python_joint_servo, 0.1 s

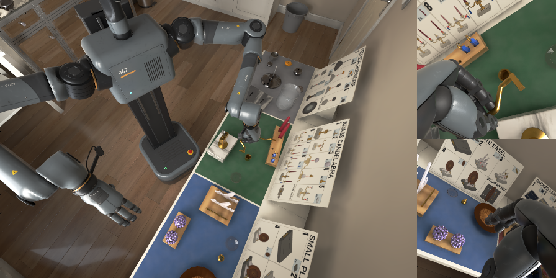R joints 76 111 -78 116 -79 45 -172, 503 -299 323, 0 0 -100, 97 26 0, 96, tips 17 -13 122, 29 106 123, 6 107 125, -18 107 121. L joints 58 75 -70 118 73 -82 95, 502 244 154, -43 -23 -87, -66 -57 48, 3, tips 16 -37 123, 24 -56 125, 6 -56 124, -14 -43 57. Torso joints 676. Base. Camera 756 -137 996, -37 26 -89, 59 81 0
right.servo_j([1.329, 1.931, -1.357, 2.022, -1.377, 0.785, -2.996])
right.gripper.move(0.096)
right.move_thumb(0.017, -0.013, 0.122)
right.move_index(0.029, 0.106, 0.123)
right.move_middle(0.006, 0.107, 0.125)
right.move_ring(-0.018, 0.107, 0.121)
left.servo_j([1.007, 1.308, -1.226, 2.051, 1.275, -1.432, 1.653])
left.gripper.move(0.003)
left.move_thumb(0.016, -0.037, 0.123)
left.move_index(0.024, -0.056, 0.125)
left.move_middle(0.006, -0.056, 0.124)
left.move_ring(-0.014, -0.043, 0.057)
torso.move(0.676)
base.move(0.000, 0.000, 0.000)

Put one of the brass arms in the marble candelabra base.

right.servo_j([1.329, 1.933, -1.357, 2.024, -1.378, 0.785, -2.994])
right.move_index(0.029, 0.106, 0.124)
left.servo_j([0.978, 1.368, -1.252, 2.175, 1.077, -1.403, 1.748])
left.gripper.move(0.000)
left.move_thumb(0.018, -0.053, 0.117)
left.move_index(0.023, -0.046, 0.121)
left.move_middle(0.006, -0.049, 0.121)
left.move_ring(-0.013, -0.042, 0.057)
